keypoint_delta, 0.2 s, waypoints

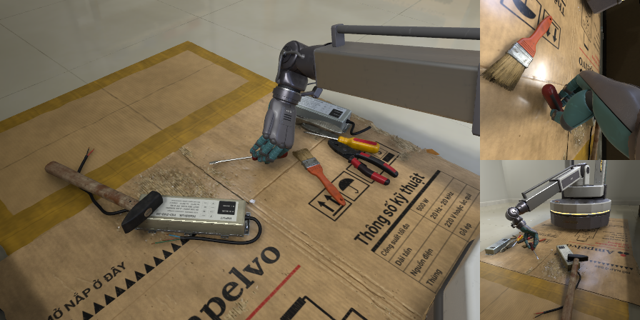R 59 610 673, -48 87 10, 12 18 -98, 15, tips 16 31 122, 21 63 123, 4 60 124, -13 54 120, -28 56 107. Camera 655, 0 68 73, 100 0 0

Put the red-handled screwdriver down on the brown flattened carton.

R508500501496502472498498501t502524490i499486496m501489495r500500500l500500500
